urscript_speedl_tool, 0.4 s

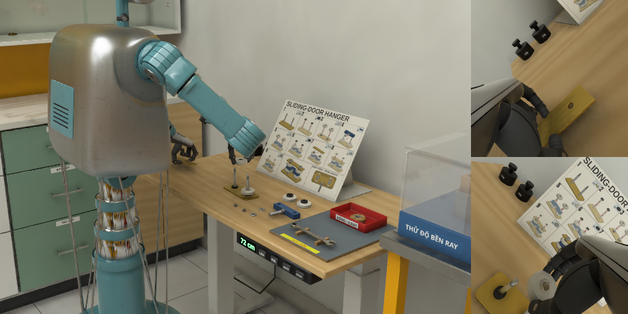R 18 630 1939, 1 100 -1, 77 0 64, 40, tips 15 18 124, 21 74 125, 4 73 125. L -200 731 2191, 0 100 -1, -81 0 -59, 17, tips 17 -25 107, 18 -68 108, 6 -45 63. Base. Camera 749, 0 31 95, 100 0 0

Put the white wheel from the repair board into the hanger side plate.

speedl(in_tool([0.059, 0.003, -0.001, 0.00, 0.02, -0.21]), a=5) # right
rq_move(187) # right
set_thumb([0.000, 0.000, 0.000]) # right
set_index([0.000, 0.000, 0.000]) # right
set_middle([0.000, 0.000, 0.000]) # right
speedl(in_tool([0.000, 0.000, 0.000, 0.00, 0.00, 0.00]), a=5) # left
rq_move(251) # left
set_thumb([0.000, 0.000, 0.000]) # left
set_index([0.000, 0.000, 0.000]) # left
set_middle([0.000, 0.000, 0.000]) # left
set_base([0.000, 0.000, 0.000])
